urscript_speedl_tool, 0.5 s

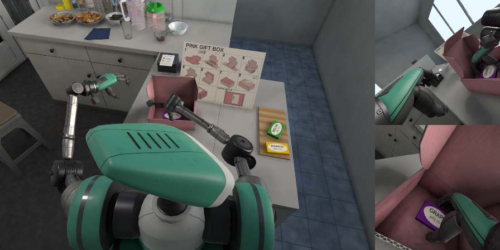R -59 854 782, 0 100 0, 5 0 100, 74, tips 15 2 125, 21 91 125, 4 91 125, -13 92 122, -27 91 109. L -294 711 812, 38 84 38, -60 54 -59, 65, tips 15 -7 124, 21 -87 125, 4 -87 125, -13 -88 122, -27 -88 110. Base. Camera 1672, 2 76 64, 100 -2 0

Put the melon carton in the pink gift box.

speedl(in_tool([0.000, -0.009, -0.082, 0.00, 0.00, 0.00]), a=5) # right
rq_move(56) # right
set_thumb([0.000, 0.000, 0.000]) # right
set_index([0.000, 0.000, 0.000]) # right
set_middle([0.000, 0.000, 0.000]) # right
set_ring([0.000, 0.000, 0.000]) # right
set_little([0.000, 0.000, 0.000]) # right
speedl(in_tool([0.000, 0.000, 0.000, 0.00, 0.00, 0.00]), a=5) # left
rq_move(83) # left
set_thumb([0.000, 0.000, 0.000]) # left
set_index([0.000, 0.000, 0.000]) # left
set_middle([0.000, 0.000, 0.000]) # left
set_ring([0.000, 0.000, 0.000]) # left
set_little([0.000, 0.000, 0.000]) # left
set_base([0.000, 0.000, 0.000])
